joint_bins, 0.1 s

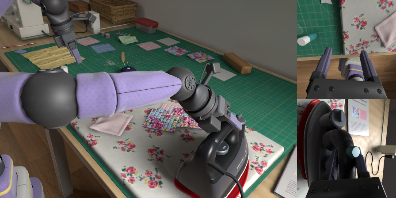R joints 112 41 -118 58 -99 39 -17, 599 -303 190, 73 -14 -67, 44 -65 62, 30. L joints 140 58 -120 131 -83 78 -104, 330 168 195, 25 4 -97, 14 -99 0, 54. Torso joints 300. Camera 260 -617 530, 34 77 -55, 93 -37 5

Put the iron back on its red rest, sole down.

126 128 127 128 127 126 130 0 128 128 128 128 128 128 128 203 128
